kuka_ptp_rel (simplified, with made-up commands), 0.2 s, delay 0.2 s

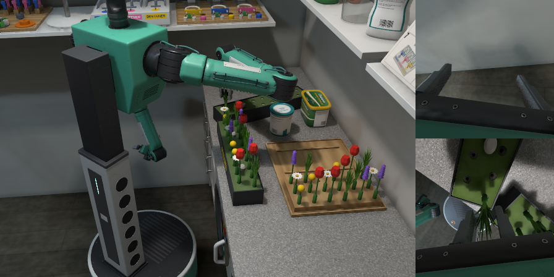R joints 70 56 -81 129 76 -91 69, 434 -226 1069, -1 -1 -100, 5 -100 0, 35. L joints 33 4 -137 46 -140 90 -50, 330 286 587, 24 86 -44, 59 -49 -64, 110. Torso joints 798. Base. Camera -894 -1175 1939, 65 52 -56, 62 -79 -2

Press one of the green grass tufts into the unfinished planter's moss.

R: PTP_REL {A1 -0.04, A2 0.06, A3 0.03, A4 -0.04, A5 -0.01, A6 0.07, A7 0.10}
R: GRIP(50.9)
L: PTP_REL {A1 -0.01, A2 -0.03, A3 0.00, A4 -0.06, A5 0.02, A6 -0.01, A7 -0.06}
